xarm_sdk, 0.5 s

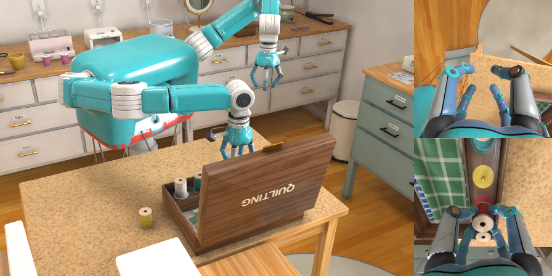R 536 -49 105, 1 1 -100, -42 91 0, 27, tips 0 -20 123, 20 0 122, 0 21 123, -21 0 123. L 364 300 194, 0 0 -100, 82 58 0, 42, tips 0 27 123, 28 0 124, 0 -28 123, -28 0 124. Base. Camera 1206 -867 794, -60 62 -50, 72 70 0
right.set_servo_cartesian([535.7, -49.1, 104.6, 179.9, 0.6, -155.0])
right.set_gripper_position(185)
right.move_thumb(0.0, -20.2, 122.8)
right.move_index(20.4, 0.0, 122.5)
right.move_middle(0.0, 20.6, 123.0)
right.move_ring(-20.8, 0.0, 122.7)
left.set_servo_cartesian([364.1, 300.2, 193.6, 179.9, -0.1, 125.2])
left.set_gripper_position(285)
left.move_thumb(0.0, 27.5, 123.0)
left.move_index(27.7, 0.0, 123.5)
left.move_middle(0.0, -28.2, 123.5)
left.move_ring(-27.7, 0.0, 123.6)
base.move(0.0, 0.0, 0.0)

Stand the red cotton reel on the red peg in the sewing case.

right.set_servo_cartesian([535.7, -49.5, 92.0, 179.9, 0.6, -155.0])
right.set_gripper_position(86)
right.move_thumb(0.0, -9.9, 117.9)
right.move_index(5.4, 0.0, 115.8)
right.move_middle(0.0, 4.1, 115.2)
right.move_ring(-5.1, 0.0, 115.0)
left.set_servo_cartesian([364.0, 300.1, 193.7, 179.9, -0.1, 125.2])
left.set_gripper_position(283)
left.move_thumb(0.0, 26.9, 122.9)
left.move_index(28.3, 0.0, 123.5)
left.move_middle(0.0, -28.0, 123.5)
left.move_ring(-28.6, 0.0, 123.6)
base.move(0.1, 0.0, 0.0)
